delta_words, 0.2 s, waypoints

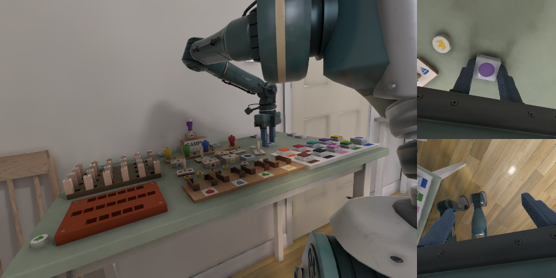R 717 -25 521, 0 100 0, 93 0 -36, 110. L 227 196 774, 0 100 0, 80 0 60, 37. Base. Camera 211, -2 20 98, 100 10 0

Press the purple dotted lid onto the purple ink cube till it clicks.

L tipaway 0 close 10 B500500500
